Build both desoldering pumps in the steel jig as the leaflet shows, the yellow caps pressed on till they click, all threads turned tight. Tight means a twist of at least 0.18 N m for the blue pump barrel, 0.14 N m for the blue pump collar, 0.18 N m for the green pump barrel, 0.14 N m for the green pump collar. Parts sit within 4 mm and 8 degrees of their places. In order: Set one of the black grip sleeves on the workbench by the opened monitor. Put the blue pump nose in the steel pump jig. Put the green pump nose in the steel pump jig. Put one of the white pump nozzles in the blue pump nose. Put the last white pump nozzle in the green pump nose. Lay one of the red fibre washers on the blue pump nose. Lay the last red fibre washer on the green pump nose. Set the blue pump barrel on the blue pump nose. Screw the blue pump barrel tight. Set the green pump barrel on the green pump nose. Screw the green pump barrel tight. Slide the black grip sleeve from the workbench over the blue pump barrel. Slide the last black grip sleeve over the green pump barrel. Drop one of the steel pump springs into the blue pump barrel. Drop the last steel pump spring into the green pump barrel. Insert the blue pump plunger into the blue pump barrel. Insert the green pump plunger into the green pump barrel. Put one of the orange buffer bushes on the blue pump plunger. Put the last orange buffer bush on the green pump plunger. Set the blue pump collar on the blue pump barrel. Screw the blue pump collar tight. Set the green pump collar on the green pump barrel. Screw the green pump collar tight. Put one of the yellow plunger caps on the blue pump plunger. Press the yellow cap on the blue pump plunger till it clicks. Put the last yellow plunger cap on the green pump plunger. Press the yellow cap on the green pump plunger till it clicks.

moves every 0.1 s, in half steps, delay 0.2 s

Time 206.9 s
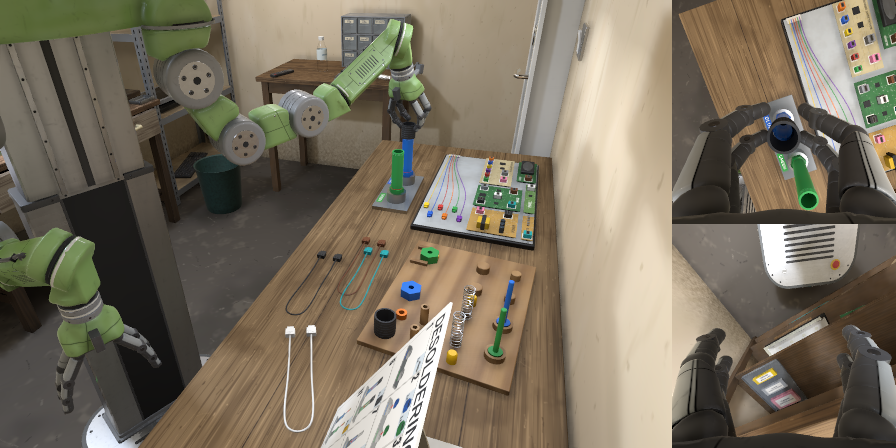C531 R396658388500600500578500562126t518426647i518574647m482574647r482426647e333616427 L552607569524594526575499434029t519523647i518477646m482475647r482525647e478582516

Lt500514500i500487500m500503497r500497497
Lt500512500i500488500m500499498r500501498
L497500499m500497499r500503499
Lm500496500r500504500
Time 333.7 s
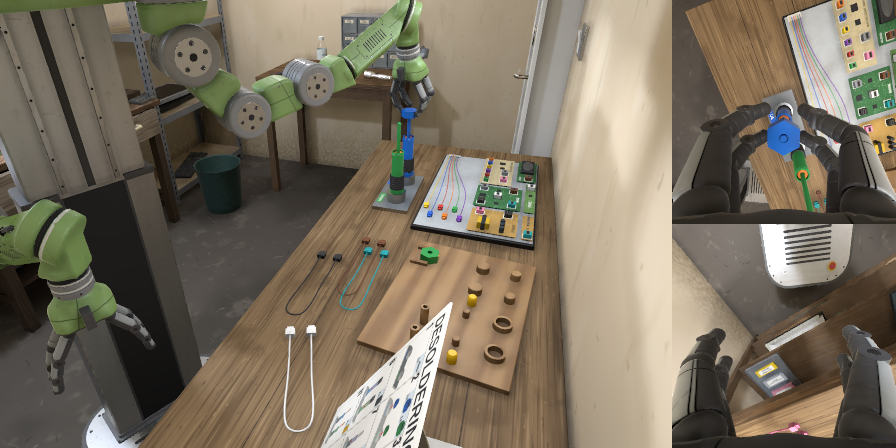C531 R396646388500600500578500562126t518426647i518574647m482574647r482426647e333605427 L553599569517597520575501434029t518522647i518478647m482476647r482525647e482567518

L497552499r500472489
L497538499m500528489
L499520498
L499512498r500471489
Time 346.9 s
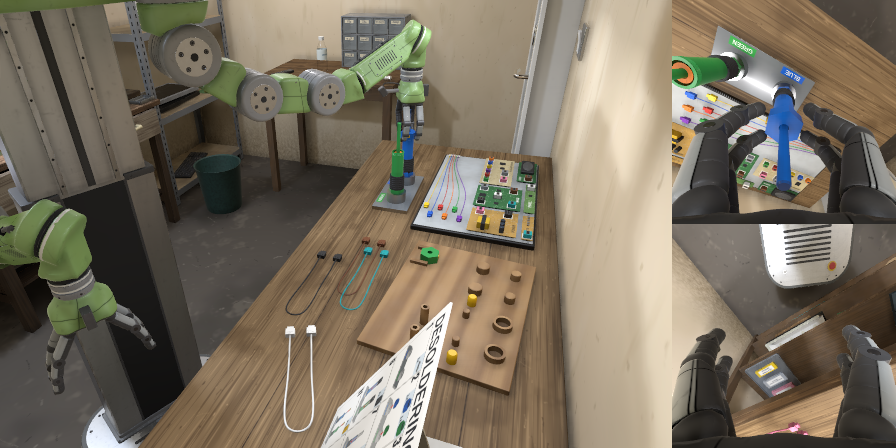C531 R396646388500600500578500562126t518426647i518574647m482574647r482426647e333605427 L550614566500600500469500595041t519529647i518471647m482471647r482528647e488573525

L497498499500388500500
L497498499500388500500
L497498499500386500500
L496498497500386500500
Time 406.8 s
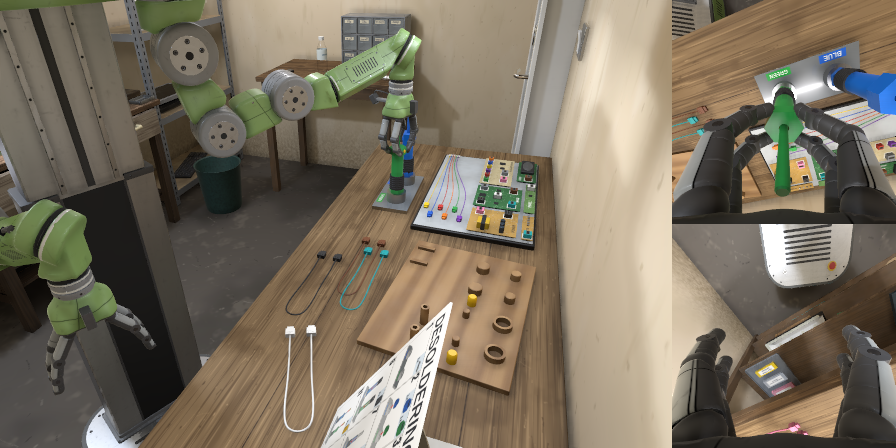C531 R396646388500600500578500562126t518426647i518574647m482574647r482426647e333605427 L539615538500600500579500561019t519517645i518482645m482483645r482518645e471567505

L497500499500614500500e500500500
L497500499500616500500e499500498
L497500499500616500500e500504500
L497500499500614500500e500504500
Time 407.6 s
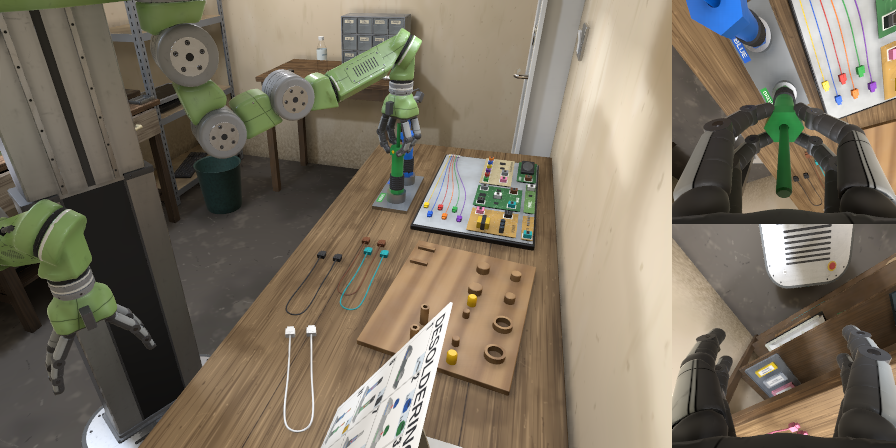C531 R396646388500600500578500562126t518426647i518574647m482574647r482426647e333605427 L539615538500600500544500410019t519517645i518482645m482483645r482518645e471567505

hold
hold
hold
Lt499494498i500510497m500510497r500489497
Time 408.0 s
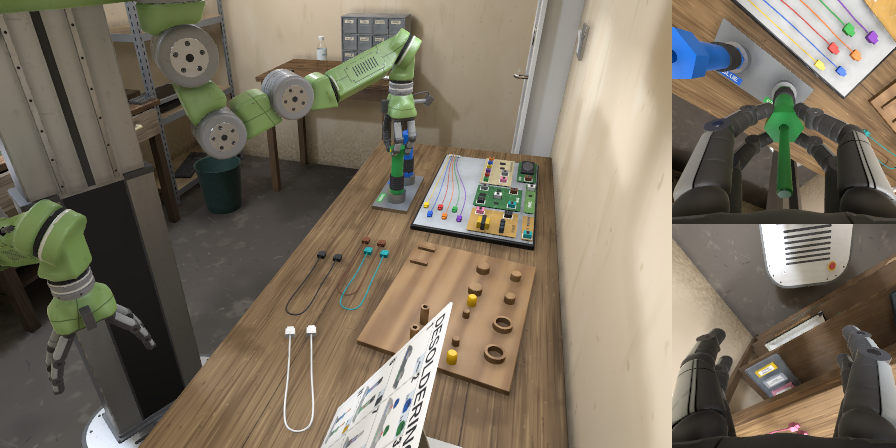C531 R396646388500600500578500562126t518426647i518574647m482574647r482426647e333606427 L539615538500600500524500403021t519518646i518481646m482482646r482519646e471568505

Lt500499500i500501500m500501500r500499500
Lt500501500i500499500m500499500r500501500
Lt500501500i500499500m500499500r500501500
Lt500502500i500498500m500498500r500502500
Lt500503500i500498500m500498500r500502500
Lt500510500i500490500m500490500r500510500
Lt499514500i500486500m500486500r500514500
Li500488501m500488501r500512501
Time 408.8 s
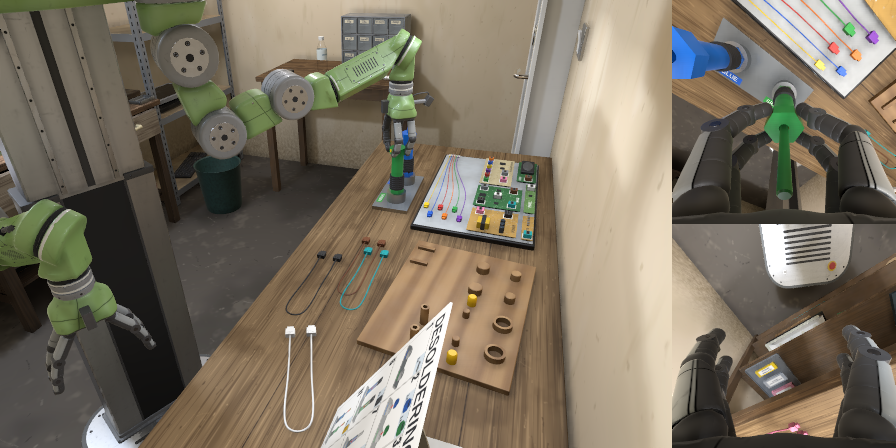C531 R396646388500600500578500562126t518426647i518574647m482574647r482426647e333606427 L539615538499600500524500403027t519522646i518478646m482479646r482522646e471568505

Lt499506501
hold
Lm500498500
Lm500499500
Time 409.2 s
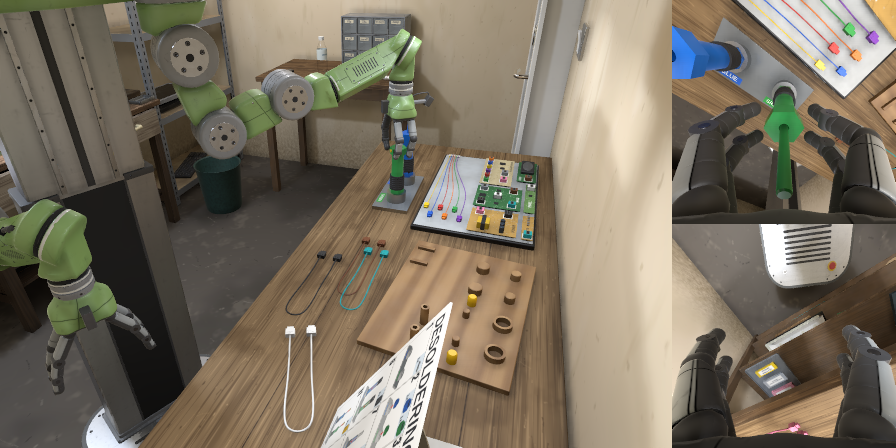C531 R396646388500600500578500562126t518426647i518574647m482574647r482426647e333606427 L539615538500600500524500403053t518535647i518465647m482465647r482535647e471568505

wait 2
L498496501499468498500t500494500i500505500m500505500r500495500
L498494501499432498500
L497496499500408500500i500505500m500505500r500495500
L497498499501396502500t500496499i500505499m500505499r500495499
L499498498500388500500t500499500i500502500m500502500r500498500
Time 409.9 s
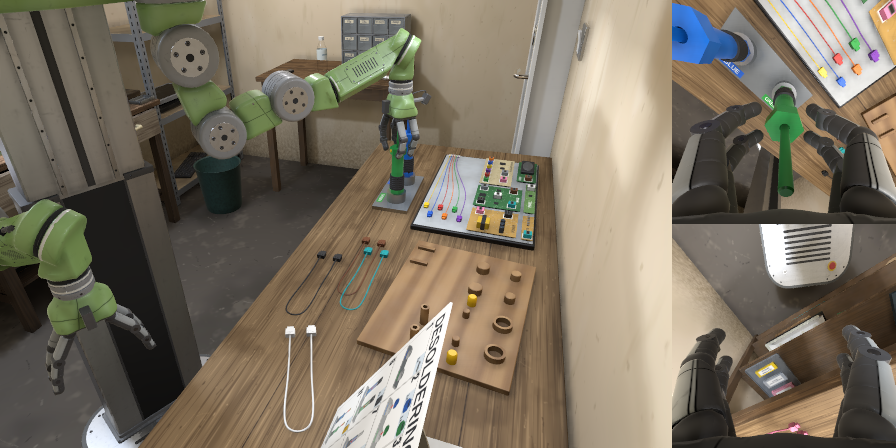C531 R396646388500600500578500562126t518426647i518574647m482574647r482426647e333606427 L539615538500600500554500416045t518530647i518469647m482469647r482531647e472570505

L499498498500386500500
L497500499500388500500e503506501
L497498499500388500500
L497498499500386500500e500500500
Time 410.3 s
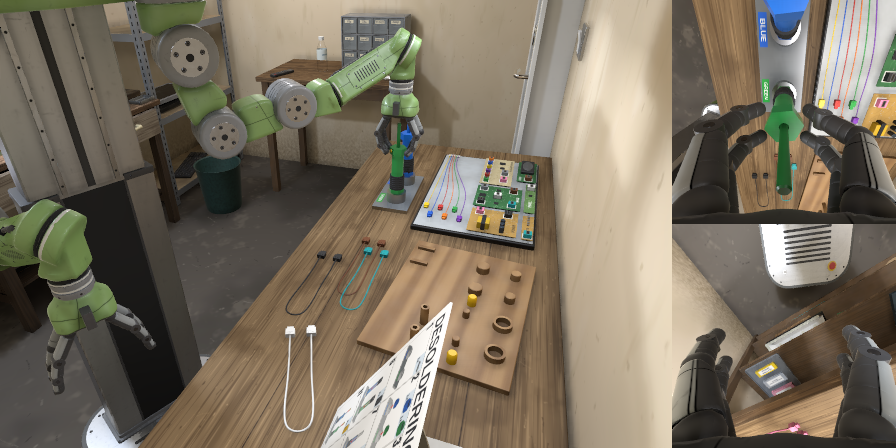C531 R396646388500600500578500562126t518426647i518574647m482574647r482426647e333605427 L539615538500600500599500484041t518528647i518471647m482471647r482528647e473573505

L497498499500386500500e500498500
L498498501500388500500e500498500
L497500499500388500500e501500502
L497498499500386500500e502498499
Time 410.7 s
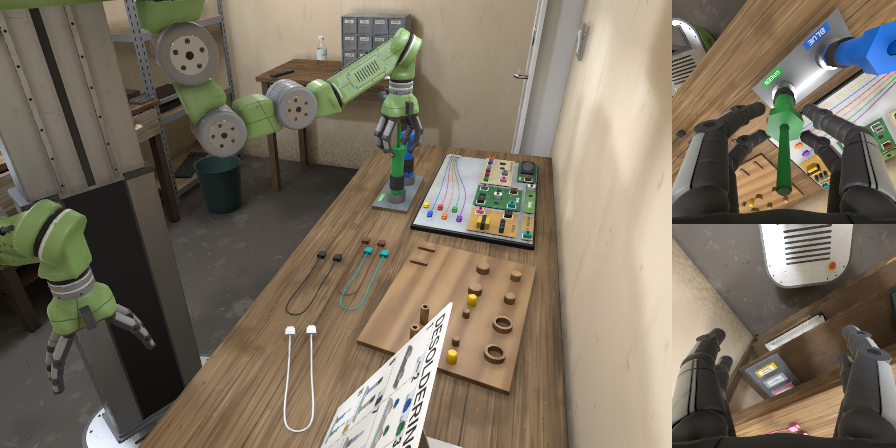C531 R396646388500600500578500562126t518426647i518574647m482574647r482426647e333605427 L539615538500600500578500563041t518528647i518471647m482471647r482529647e473574506

L499498498500386500500
L499498498500388500500e503504501
L498498501500388500500e500496500
L497498499500386500500e498494501
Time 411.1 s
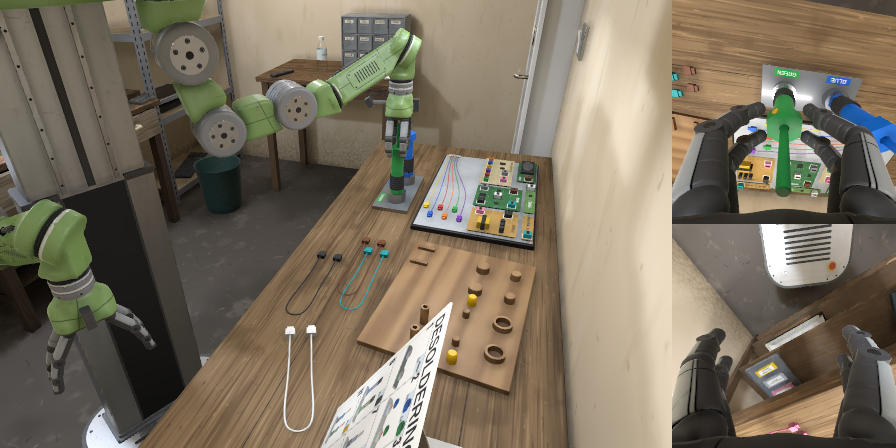C531 R396646388500600500578500562126t518426647i518574647m482574647r482426647e333605427 L539615538500600500505500600041t518528647i518471647m482471647r482529647e473574506

L497498499500386500500e500502500
L497498499500388500500e501504502
L498498501500386500500e501502502
L498498501500386500500e500498500
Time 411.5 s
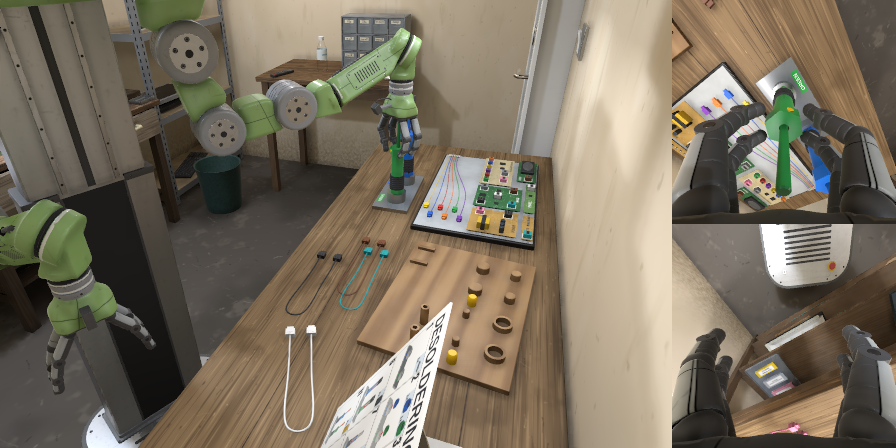C531 R396646388500600500578500562126t518426647i518574647m482574647r482426647e333605427 L539615538500600500429500570041t518528647i518471647m482471647r482529647e473574506

L497498499500388500500e498500501
L497498499500388500500e498502501
L497498499500388500500e500504500
L497498499500400500500e500502500
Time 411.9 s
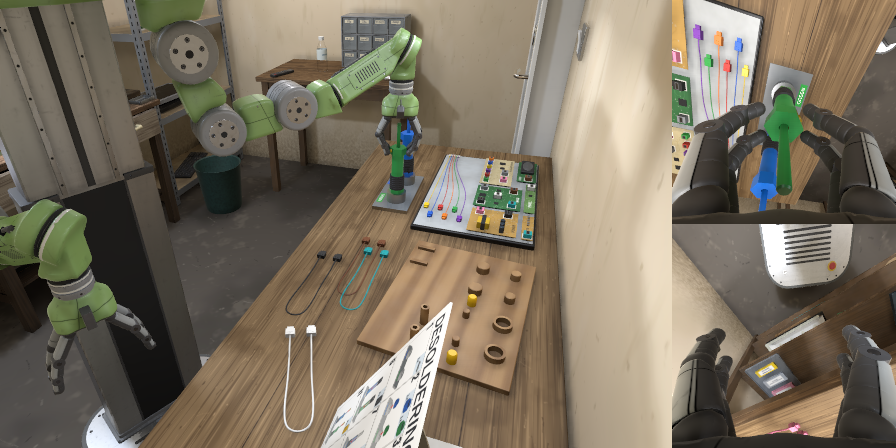C531 R396646388500600500578500562126t518426647i518574647m482574647r482426647e333605427 L539615538500600500400500494041t518528647i518471647m482471647r482529647e473574506

L497498499499418498500e500502500
L497498499501452497500
hold
L499498498500498500500
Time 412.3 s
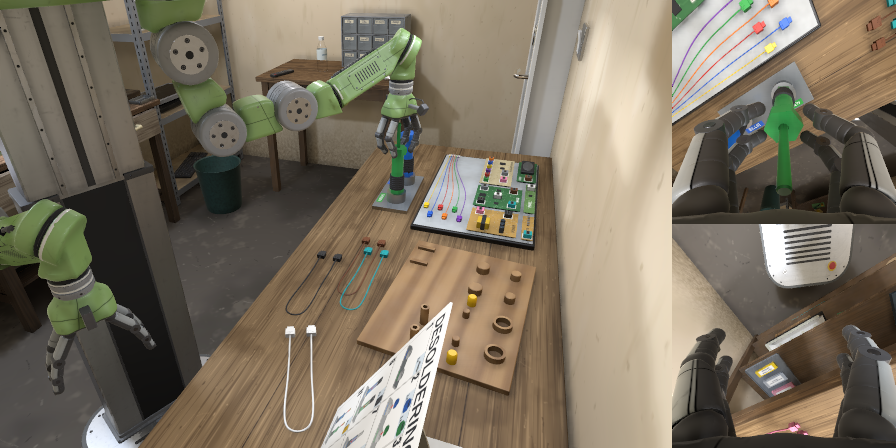C531 R396646388500600500578500562126t518426647i518574647m482574647r482426647e333605427 L539615538500600500426500433041t518528647i518471647m482471647r482529647e473575506

hold
hold
Lt500496500i500503500m500503500r500497500
Lt500491500i500509500m500509500r500491500
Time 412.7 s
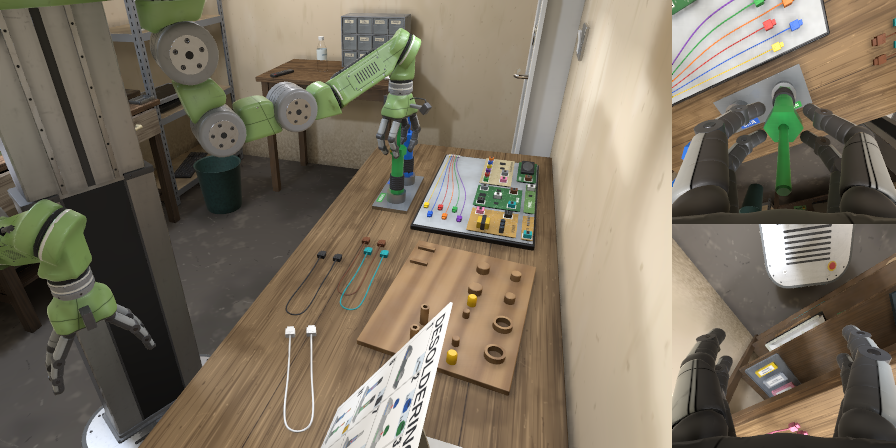C531 R396646388500600500578500562126t518426647i518574647m482574647r482426647e333605427 L539615538500600500428500430041t518528647i518471647m482471647r482529647e473575506

Lt500497500i500503500m500503500r500497500
Lt500494498i500509498m500509498r500491498
Lt500497500i500503500m500502500r500498500
Lt500495500i500505500m500504500r500495500
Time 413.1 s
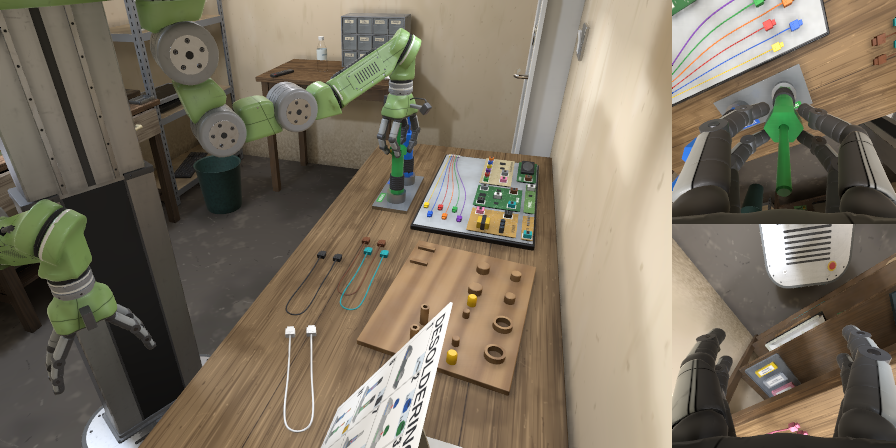C531 R396646388500600500578500562126t518426647i518574647m482574647r482426647e333605427 L539615538500600500428500430029t518522647i518477647m482477646r482522646e473575506

Li500499501m500500501r500501501
Lt500496498i500508497m500507498r500493498
Lt500491496i500516494m500515494r500485494
Lt500488494i500521491m500520492r500480492
L498498501500506500500t500490496i500516494m500515494r500485494
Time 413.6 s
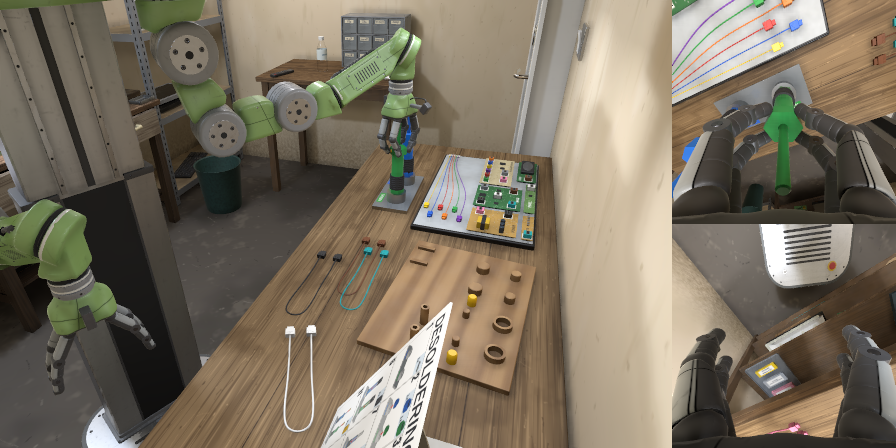C531 R396646388500600500578500562126t518426647i518574647m482574647r482426647e333605427 L539615538500600500428500431022t518519646i518480646m482480646r482519646e473575506

L497498499500534500500t500491497i500514495m500513496r500486495
L497498499500564500500
L497500499500590500500
L497500499500606500500i500515495m500514495r500485495
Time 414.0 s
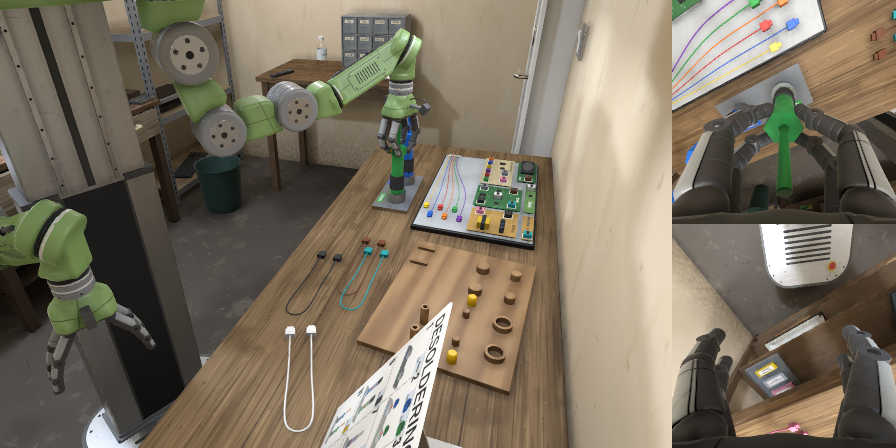C531 R396646388500600500578500562126t518426647i518574647m482574647r482426647e333605427 L539615538500600500417500444020t518518646i518482646m482482646r482518646e473574505

Re500502500 L497500499500612500500t500489495i500518493m500516493r500483493e494474497
L497500499500612500500t500487495i500520492m500519493r500481493
L497500499500612500500t500487494i500521491m500519492r500480491
L498500501500614500500r500480492e500498500
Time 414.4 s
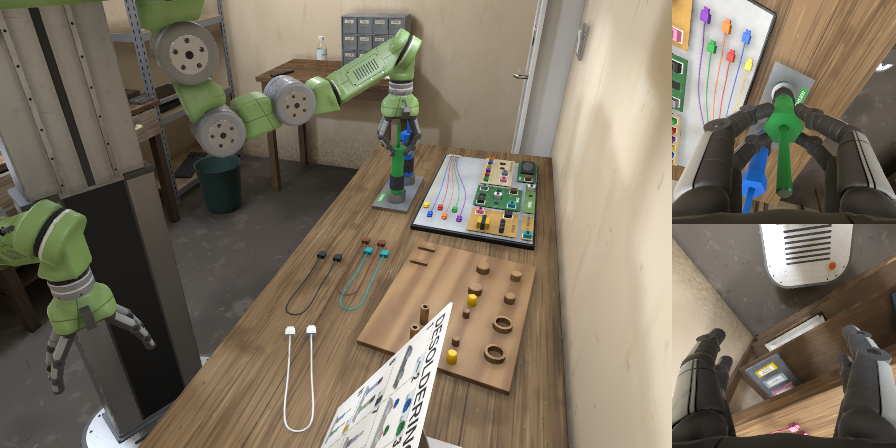C531 R396646388500600500578500562126t518426647i518574647m482574647r482426647e333605427 L539615538500600500402500518020t519518646i518482646m482482645r482518646e471569505

L498498501500614500500
L497498499500614500500e500502500
L497498499500612500500
L497498499500612500500e503504501
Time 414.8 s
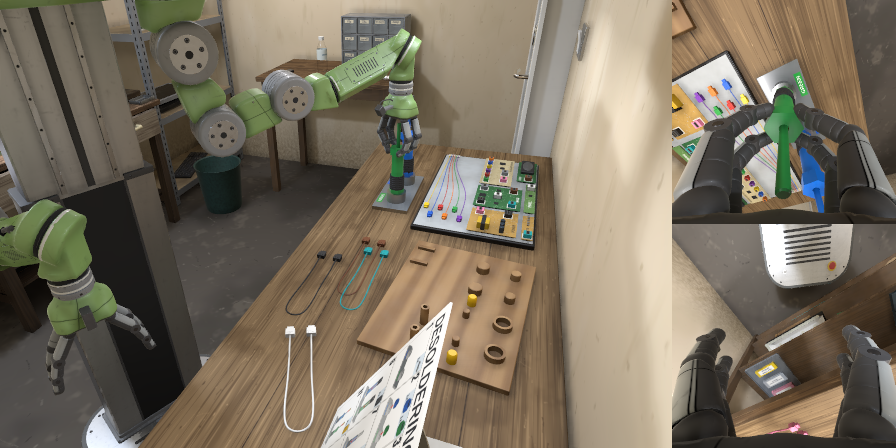C531 R396646388500600500578500562126t518426647i518574647m482574647r482426647e333606427 L539615538500600500448500586019t519517645i518482646m482482645r482518646e471568505

Re500496500 L497500499500614500500
L497500499500614500500e500502500
L497500499500614500500e503506501
L497498499500612500500e500504500
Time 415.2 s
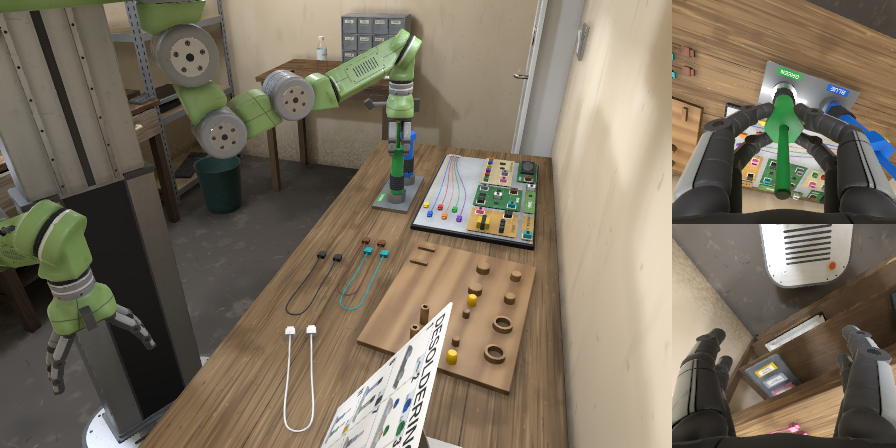C531 R396646388500600500578500562126t518426647i518574647m482574647r482426647e333605427 L539615538499600500529500596019t519517645i518482646m482482645r482518646e471568505

L499500498500614500500e500500500
L499500498500612500500e500502500
L497498499500600500500
Re500498500 L497498499500584500500e500504500
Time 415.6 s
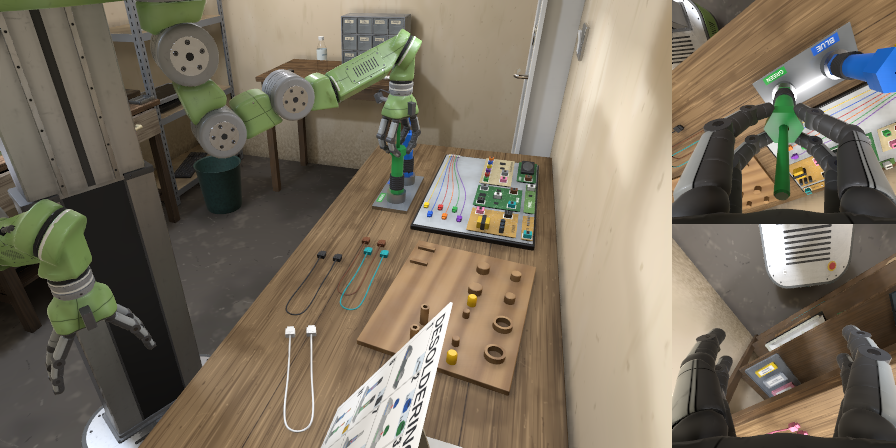C531 R396646388500600500578500562126t518426647i518574647m482574647r482426647e333606427 L539615538499600500591500542019t519517645i518482645m482482645r482518645e472568505

L497500499500566500500t499490496i501518493m501515494r501484494
L497502499500554500500t499491497i501516494m501513495r501486495
L497502499500548500500t499490496i501518493m501515494r501483494
L497502499500548500500t500488496i501520492m501517494r501480493
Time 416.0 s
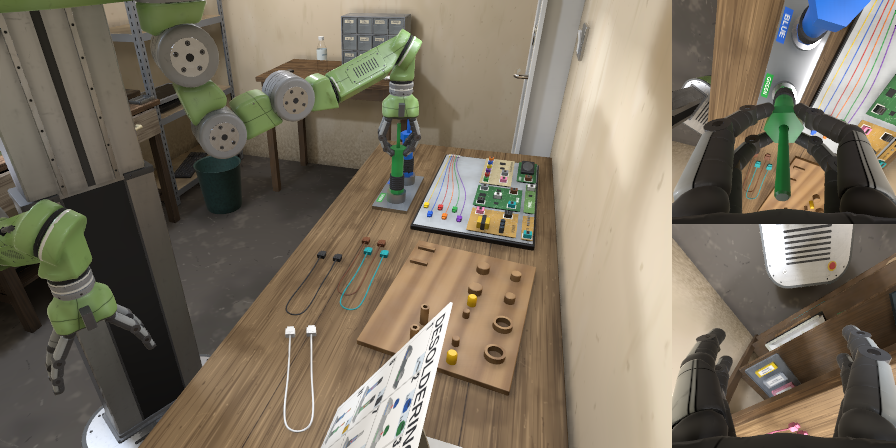C531 R396646388500600500578500562126t518426647i518574647m482574647r482426647e333605427 L539615538499600500599501485020t519517645i518482646m482482645r482519646e471568505

L497504499500548500500t500487495i501521491m501518493r501479492
L498506501500544500500t499488495i501522490r501478491
L498506501500530500500i501524490m501515494r501476490
Lt497490496i501524490m501513495r501477490
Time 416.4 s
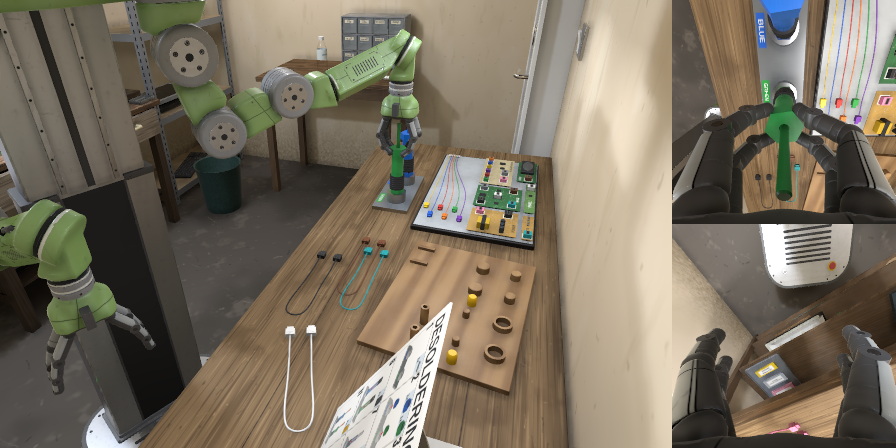C531 R396646388500600500578500562126t518426647i518574647m482574647r482426647e333605427 L539616538500600500588500453020t520515645i518480646m482485645r482520646e471566505

Li501524490m501511495r501480491
L500504500i501525490m501511496r501480492
Lt498492497i501519493m501508497r501485494
Lt499497499i500507498m500503499r500495498
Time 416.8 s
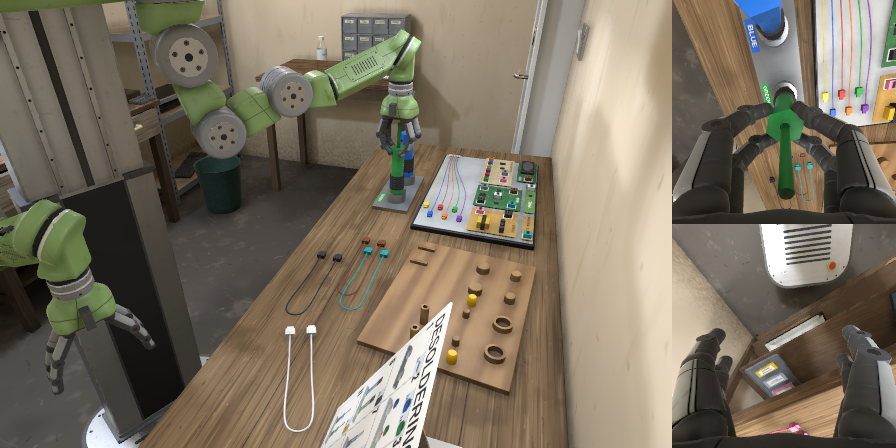C531 R396646388500600500578500562126t518426647i518574647m482574647r482426647e333605427 L539616538500600501584500446020t522515645i518479646m482487644r482518646e471566504

Lt500501500i500499500m500499500r500501500
Lt499502500i500499500r500501500
Lt499502500i500499500m500498500r500501500
Lt499503500i500499500m500497500r500502500
Lt499506500i500495500m500491501r500506500
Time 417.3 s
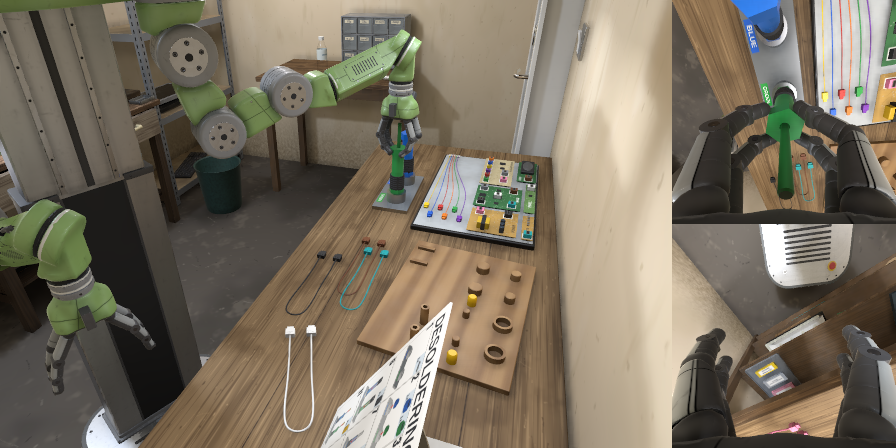C531 R396646388500600500578500562126t518426647i518574647m482574647r482426647e333605427 L539616538500600500584500445025t522518645i518477646m482486644r482519646e471566504

Lt498515501i500488500m500482502r500514501
Lt498520501i500485500m500477501r500520500
Lt498513501i500490500m500485501r500513500
Li500496500r500506500
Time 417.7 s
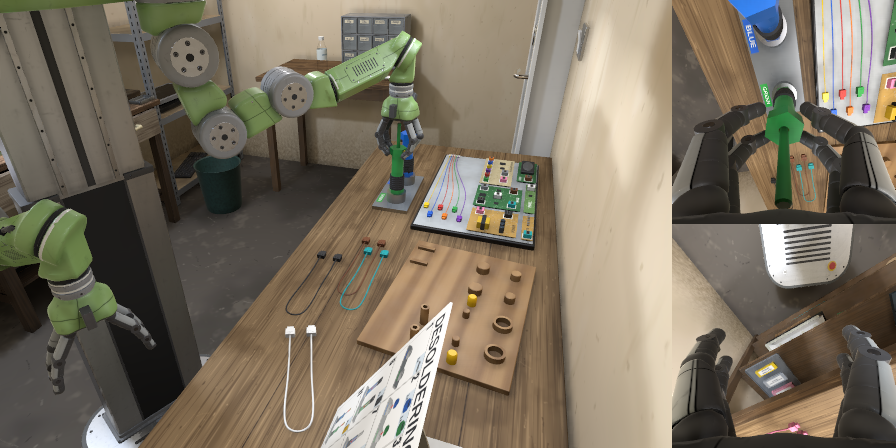C531 R396646389500600500578500562126t518426647i518574647m482574647r482426647e333605427 L539617538500600500583501445049t520532646i518467646m482470646r482532646e471566504

hold
hold
hold
L497478499t500495500i500505500m500505500r500495500
L496456493t500489500i500511500m500511500r500489500
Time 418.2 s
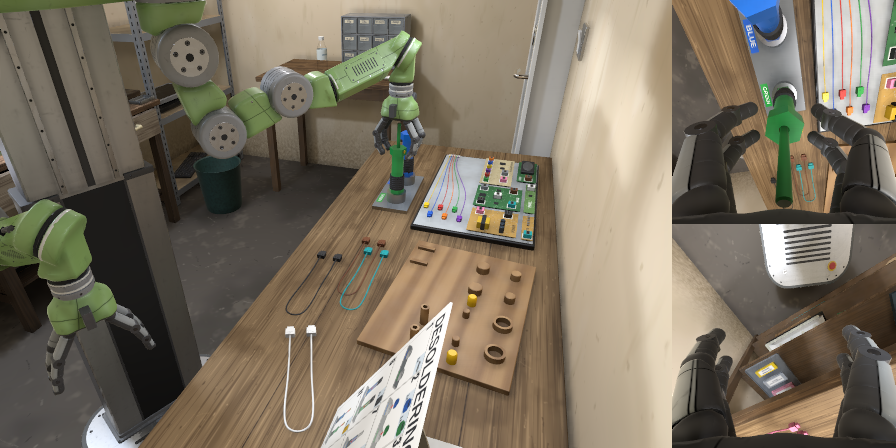C531 R396646388500600500578500562126t518426647i518574647m482574647r482426647e333605427 L539616538500600500584501445059t519538646i518463646m482463646r482538646e471566504

L494452476501504497500t500488500i500512500m500512500r500488500
L489462456504506495500t500489500i500511500m500511500r500489500
L485480428507508496500t500491498i500514497m500514497r500486497
L484498406509512495500t500499500i500501500m500501500r500499500
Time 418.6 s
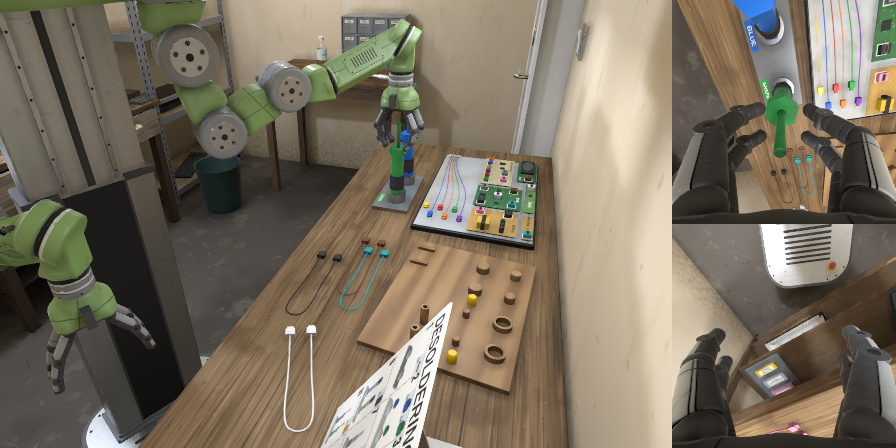C531 R396646389500600500578500562126t518426647i518574647m482574647r482426647e333605427 L538608533502600502582500443035t519525646i518474646m482474646r482526646e468563501

L486514398510514492500t500496499i500506499m500506499r500493499
L490524396510514492500t500484495i500521492m500520492r500479492
L493526396508514493500t500498500i500504500m500503500r500496500
L495528397508514493500t500506502i500493502m500493502r500507502
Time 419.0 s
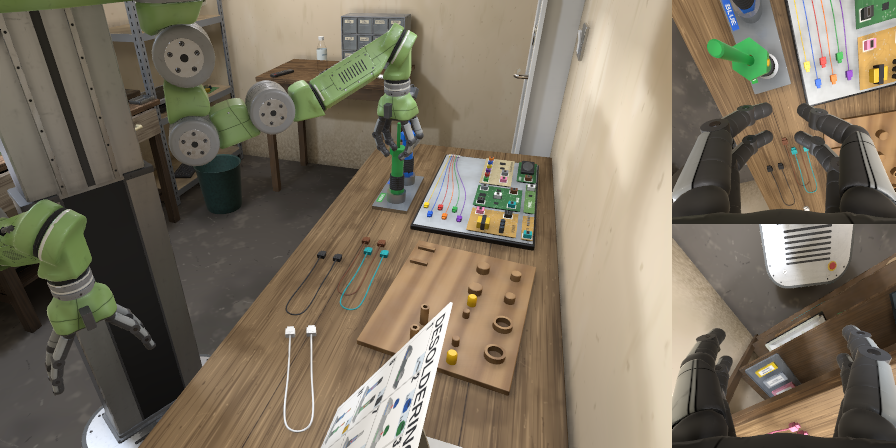C531 R396646388500600500578500562126t518426647i518574647m482574647r482426647e333605427 L536610512508599509577500436016t519517644i518485644m482485644r482515644e461574490

L500528397509514491500i500486505m500487505r500514505
L507528398509514491500
L512528397509514491500m500497501
L515528400507514492500
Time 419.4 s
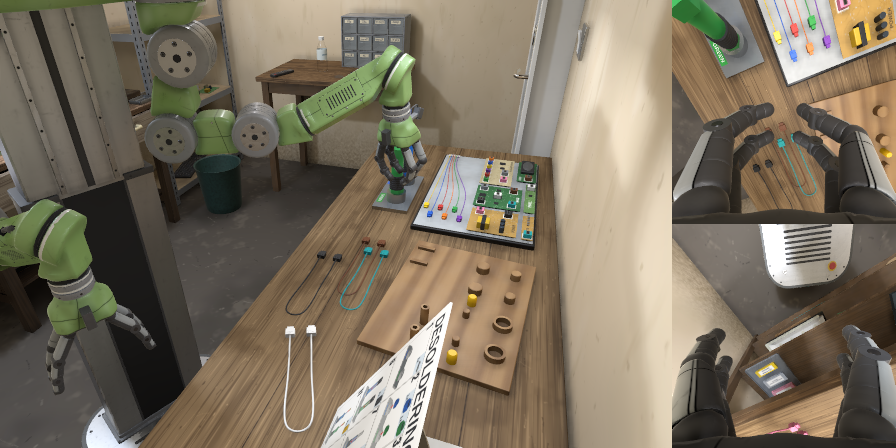C531 R396646388500600500578500562126t518426647i518574647m482574647r482426647e333605427 L537616490515598515569500428027t519522646i518479646m482479646r482521646e455582482

L521528401506516490500
L526528403508516489500
L531528403507514487500
L536528404505514488500
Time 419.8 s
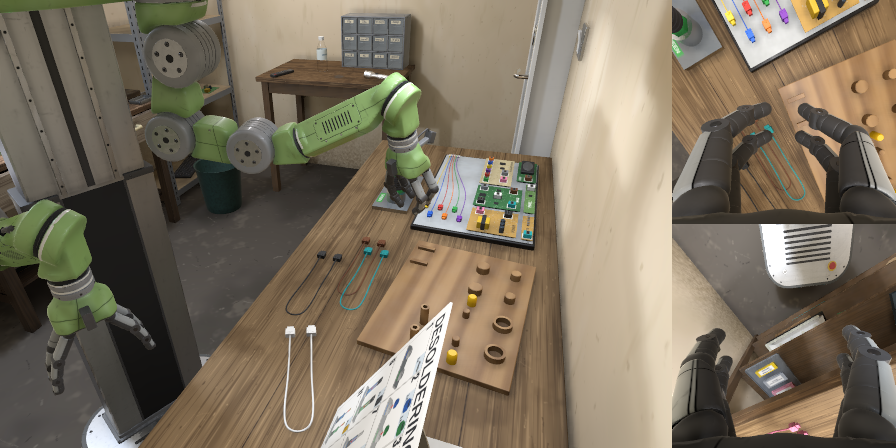C531 R396646388500600500578500562126t518426647i518574647m482574647r482426647e333605427 L542622469524595519561501421028t519523646i518478647m482478646r482522647e456587475

L540526407505514488500
L543526409505514488500
L550526413505516488500
L554526417505516488500
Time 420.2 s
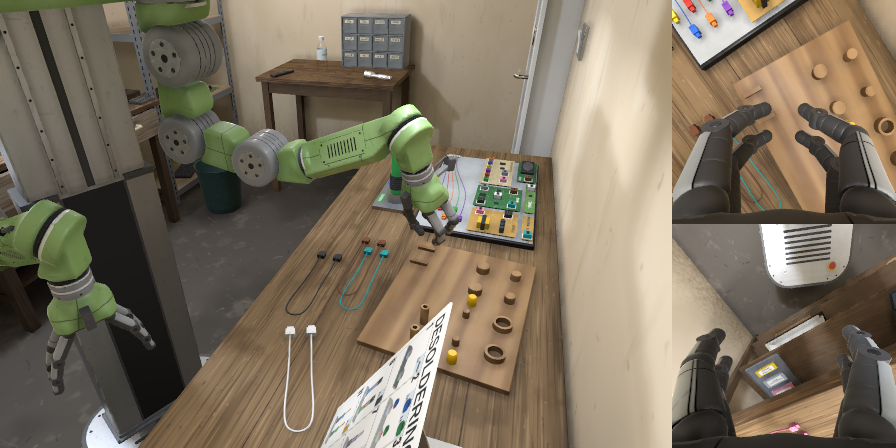C531 R396646388500600500578500562126t518426647i518574647m482574647r482426647e333605427 L552629446534592521551501414028t519523646i518478647m482478646r482522647e462590466

L555524421505514488500
L550520429502512487500
L538514445501510490500
L527510462501508493500
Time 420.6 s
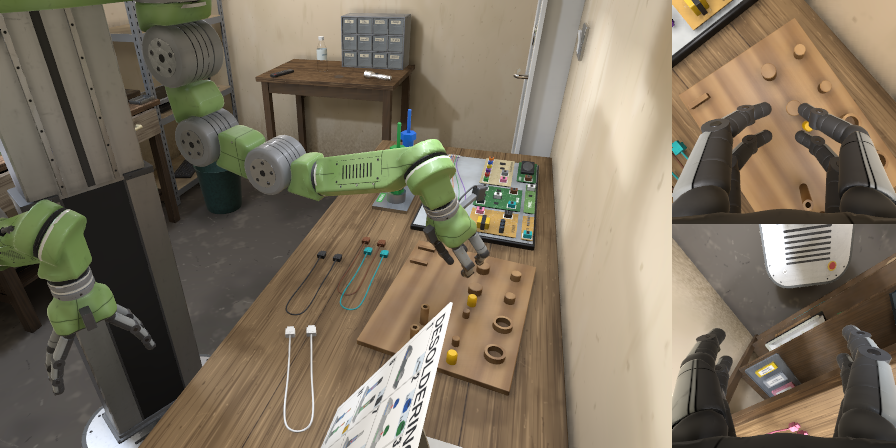C531 R396646388500600500578500562126t518426647i518574647m482574647r482426647e333605427 L562634431542588521544501410028t519523646i518478647m482478646r482522647e470589456

L514504483500504496500
L503500498
hold
hold
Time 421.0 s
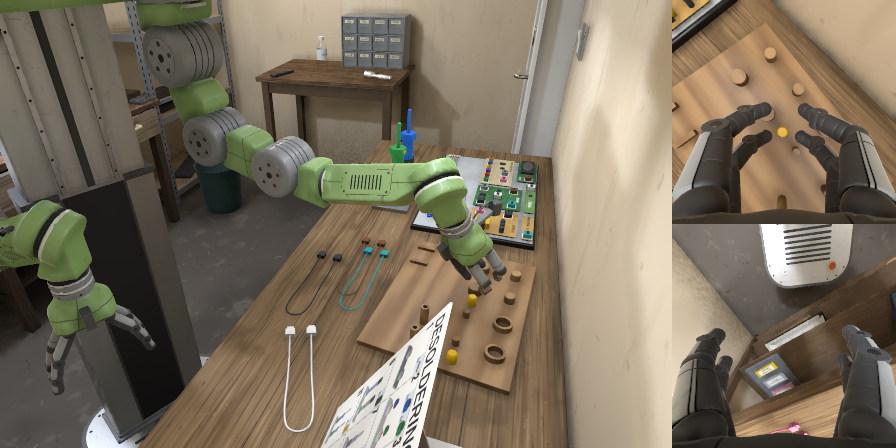C531 R396646388500600500578500562126t518426647i518574647m482574647r482426647e333605427 L566636425545587521541500409028t519523646i518478647m482478646r482522647e472588453

hold
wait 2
L499498503
hold
hold
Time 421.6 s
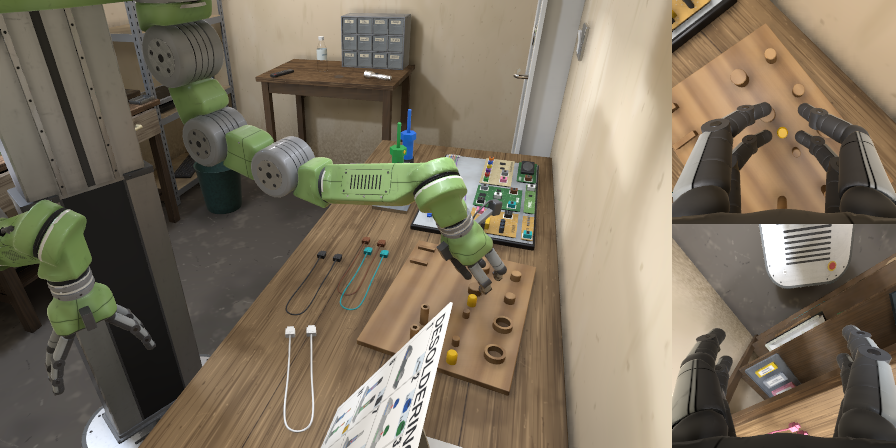C531 R396646388500600500578500562126t518426647i518574647m482574647r482426647e333605427 L566636426545587520541500409028t519523646i518478647m482478646r482522647e472588453

hold
L498516501
L498534501
L497544504
L498540501
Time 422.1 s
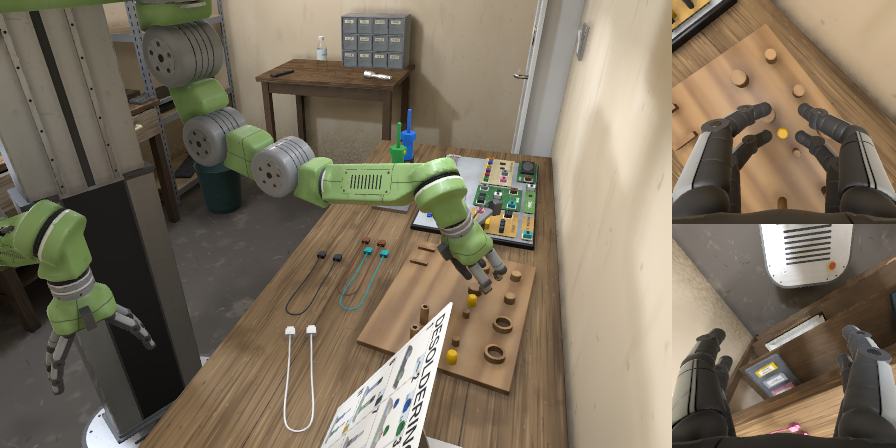C531 R396646388500600500578500562126t518426647i518574647m482574647r482426647e333605427 L566639426545587520541500409028t519523646i518478647m482478646r482522647e472590453

L498532501
L498518501
L498506501
hold
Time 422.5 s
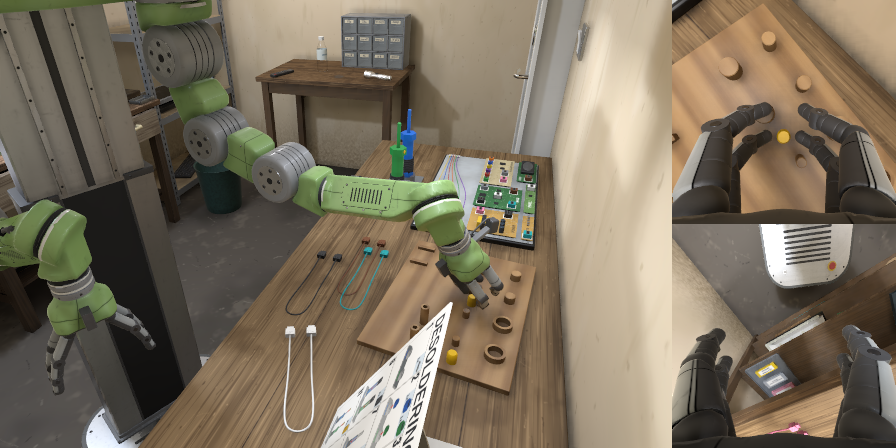C531 R396646388500600500578500562126t518426647i518574647m482574647r482426647e333605427 L567647426545587520541500409028t519523646i518478647m482478646r482522647e472592454

hold
Lt500498500i500503500m500503500r500497500
Lt500492500i500505500m500508500r500495500
Lt500490500i500505500m500505500r500495500
Lt500495500i500505500m500505500r500495500
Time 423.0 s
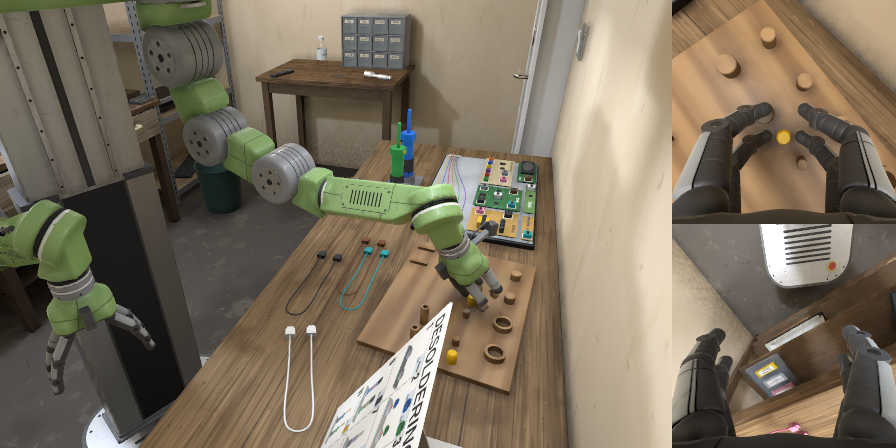C531 R396646388500600500578500562126t518426647i518574647m482574647r482426647e333605427 L566647426545587520541500409026t519521646i518479647m482479647r482521647e472592454

Lt500496500i500505500m500505500r500495500
Lt499500500i500503500m500502500r500497500
Lt500496499i500505498m500505498r500495498
Lt500493497i500509496m500511495r500489495
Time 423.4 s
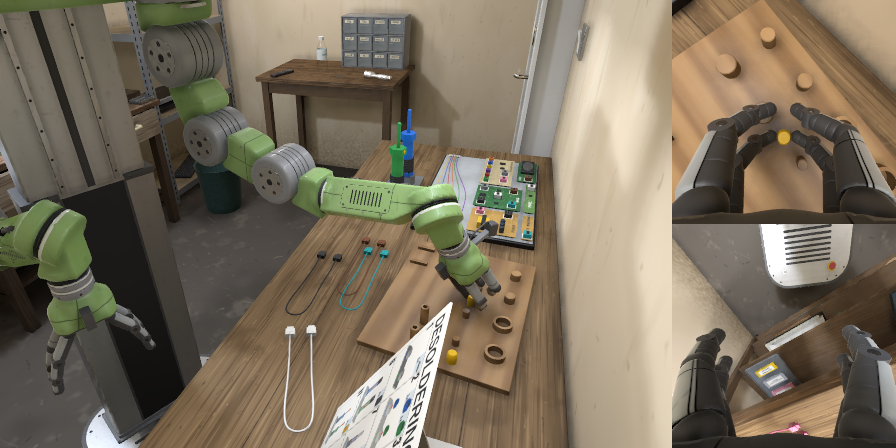C531 R396646388500600500578500562126t518426647i518574647m482574647r482426647e333605427 L566647426545587520541500409012t519513646i518485647m482485647r482516647e472592454

L498496501t500490495i500514493m500516492r500483492
L498484501i500511495m500516493r500484493
L497468506t500496498
L496454525500498500500t500503502i500497502m500506498r500494498
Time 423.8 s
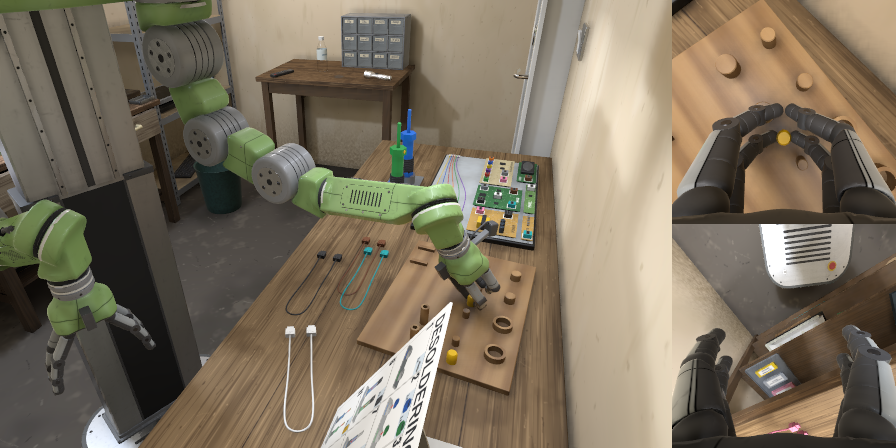C531 R396646388500600500578500562126t518426647i518574647m482574647r482426647e333605427 L566646426545587520541500409000t518506643i518494643m482486646r482515646e472592454

L496450546500496500500t500504502i500494502m500503499r500497499
L495452574502494499500
L494460595502492499500t500498499i500502499m500509496r500490496
L494462604500490500500t500493497i500510496m500516494r500484494
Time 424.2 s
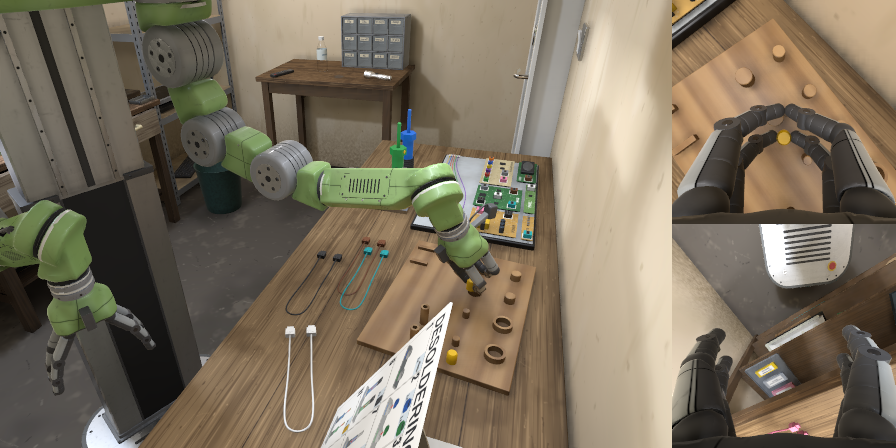C531 R396646388500600500578500562126t518426647i518574647m482574647r482426647e333605427 L566637433545587521542500409002t518509645i518491644m482485646r482516646e470591458

L495462606501490502500m500516494
L494462604501490502500m500515494r500485494
L494462604500490500500t500502501i500497501m500506498r500494498
L494462604502490499500t500504502i500494502m500503499r500497499
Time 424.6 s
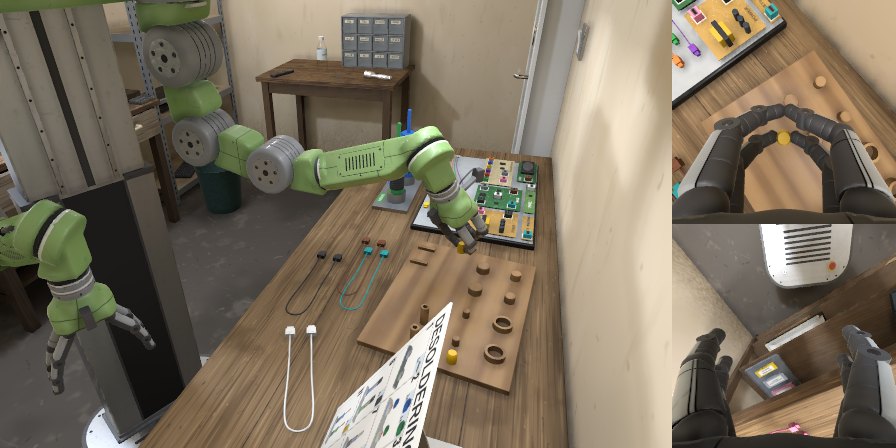C531 R396646388500600500578500562126t518426647i518574647m482574647r482426647e333605427 L565629455544587524548500412000t518506644i518494643m482486646r482515646e467592468

L494460604503490501500
L494460604501490502500t500499499i500502499m500509496r500490496
L492462605500490500500t500493497i500510496m500516494r500484494
L492462605502492499500t500493497m500516494
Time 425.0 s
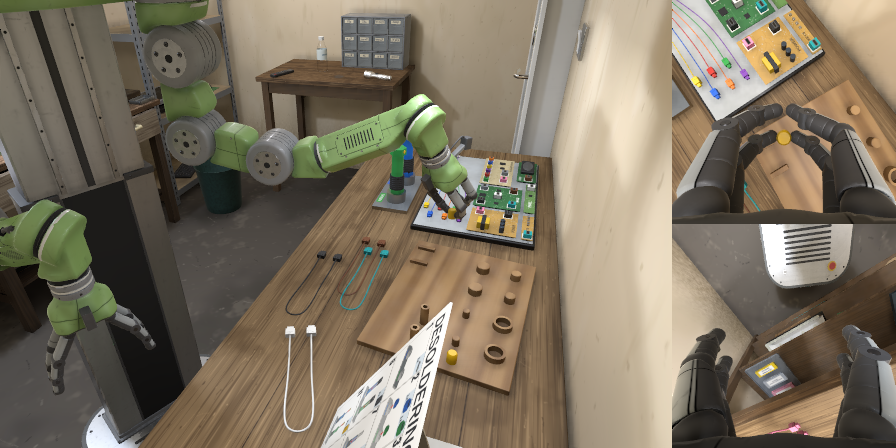C531 R396646388500600500578500562126t518426647i518574647m482574647r482426647e333605427 L564621478542587527554500416004t518510645i518489644m482485646r482516646e466590476

L494460604502492499500m500515494r500485494
L493460602501490502500t500503501i500497501m500506498r500494498
L493462602501490502500t500504501i500494502m500503499r500497499
L493460602502490499500t500504501
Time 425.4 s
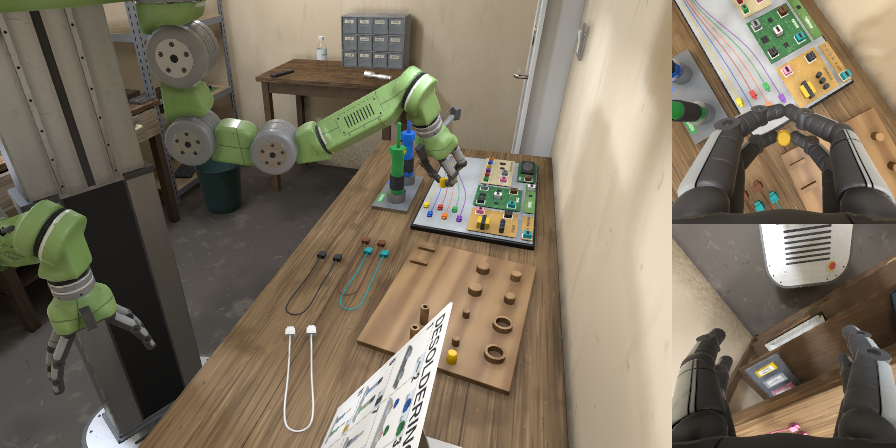C531 R396646388500600500578500562126t518426647i518574647m482574647r482426647e333605427 L563613501540587529559500419000t518506644i518494643m482486646r482515646e467587483

L491462603502490499500t500498499i500502499m500509496r500490496
L492460605500490500500t500493497i500510496m500516494r500484494
L493460602500492500500m500516494
L493460602502492499500m500515494
